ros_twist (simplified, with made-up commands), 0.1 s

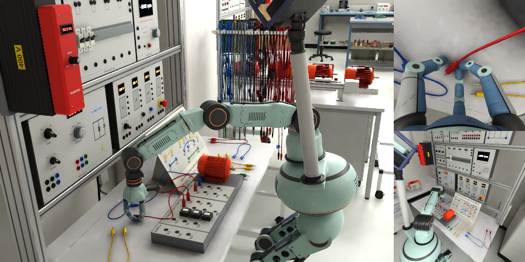R 513 426 16, 0 0 -100, -5 100 0, 18, tips 0 -34 147, 7 4 147, -9 5 147. Base. Camera -183 1585 881, 33 -87 -36, -94 -34 -3

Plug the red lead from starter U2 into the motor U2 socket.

twist: {linear: {x: 0.001, y: -0.001, z: -0.022}, angular: {x: 0.00, y: 0.00, z: 0.00}}
gripper: {position: 0.019}
thumb: {thumb_x: 0.000, thumb_y: 0.000, thumb_z: 0.000}
index: {index_x: 0.000, index_y: 0.000, index_z: 0.000}
middle: {middle_x: 0.000, middle_y: 0.000, middle_z: 0.000}
cmd_vel: {linear: {x: 0.000, y: 0.000}, angular: {z: 0.00}}
